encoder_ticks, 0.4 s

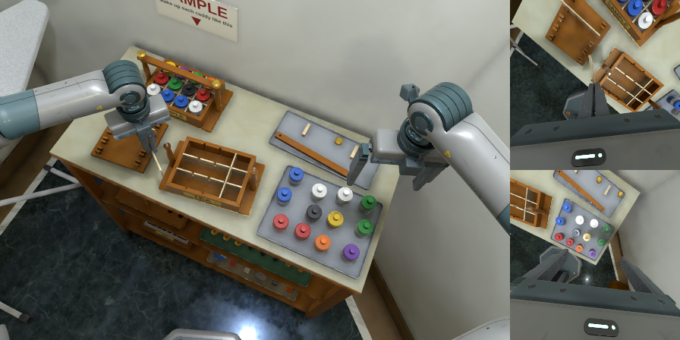R joints 132 60 -114 103 -68 98 -140, 537 -408 321, 0 0 -100, 0 -100 0, 128. L joints 101 28 -96 91 -80 89 -86, 645 126 182, 0 0 -100, 51 -86 0, 3. Torso joints 659. Base. Camera 175 -137 1087, 43 0 -90, 7 -100 3
3546,2732,747,3216,1273,3162,452,128,3196,2365,953,3085,1132,3058,1065,3,659,0,0,2048

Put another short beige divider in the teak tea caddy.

3546,2732,747,3216,1273,3162,452,128,3192,2287,978,3050,1134,3071,888,0,659,0,0,2048
